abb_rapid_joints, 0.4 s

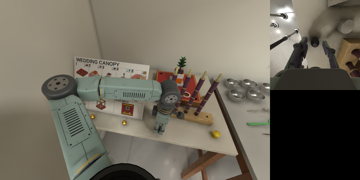R joints -29 96 90 134 86 86 15, 496 -214 798, 0 0 -100, 86 -51 0, 48. Torso joints 612. Base. Head -14 44. Camera 236 -20 1345, 69 -18 -70, -25 -97 0
MoveAbsJ [-28.7,95.8,90.1,134.2,85.8,86.1,15.1], vmax, fine, tool0;
g_MoveTo 48.1;
Set_torso [612.2];
Set_base [0.0,0.0,0.0];
Set_head [-14.3,44.2];

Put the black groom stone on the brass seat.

MoveAbsJ [-28.8,95.4,91.2,134.4,87.0,85.6,15.1], vmax, fine, tool0;
Set_base [0.1,0.0,0.0];
